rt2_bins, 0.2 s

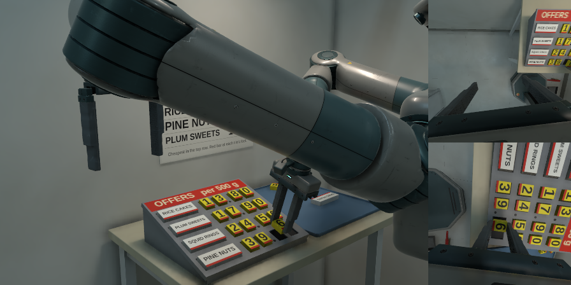R 457 -30 72, 30 -5 -95, 94 -17 31, 39. L 500 418 335, 0 0 -100, 0 -100 0, 128. Base. Camera -121 850 510, 67 -72 -20, -73 -68 -2

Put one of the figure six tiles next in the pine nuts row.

0 129 127 126 128 128 128 189 128 128 128 128 128 128 0 128 128 128
